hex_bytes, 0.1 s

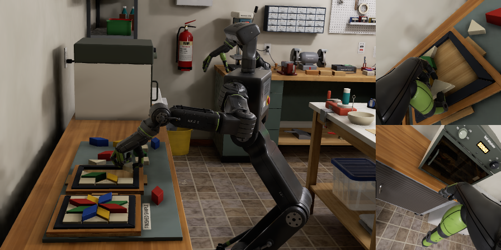R 162 354 2501, 1 100 0, -100 1 5, 96, tips 15 -12 123, 21 106 124, 4 106 125, -13 107 122, -28 104 102. L -182 562 1524, 0 100 0, 100 0 10, 17, tips 17 -24 106, 17 -69 108, 6 -44 64, -10 -42 58, -22 -41 53. Base. Camera 615, 1 25 97, 100 -4 0

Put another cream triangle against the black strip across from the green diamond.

8008008008008008000008008008008008008008008008008008008008008008007F4802807800800800FAE800800800800800800800800800800800800800800800800800800
